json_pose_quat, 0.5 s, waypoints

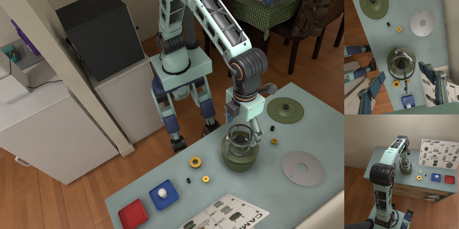R 541 53 1070, 1 -1 -100, 99 17 1, 108. Base. Camera 878 -192 1706, -63 7 -77, 34 92 -20
{"arm": {"position": [0.541, 0.053, 1.070], "rotation": [0.006, 0.645, 0.764, 0.000], "gripper": 0.108}, "base": [0.000, 0.000, 0.000]}

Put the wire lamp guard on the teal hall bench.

{"arm": {"position": [0.541, 0.053, 1.031], "rotation": [0.005, 0.642, 0.767, -0.001]}}
